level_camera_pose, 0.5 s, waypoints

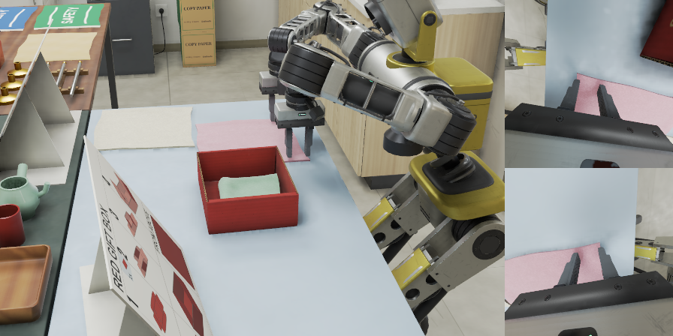R 73 720 1625, 0 100 0, 99 0 16, 35. L 106 718 1413, 0 100 0, -99 0 -17, 34. Base. Camera 739, 0 48 88, 100 1 0
R518680656500600500599500516035 L527680603500600500401500483034 B500500500

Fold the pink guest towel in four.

R518681656 L526681603
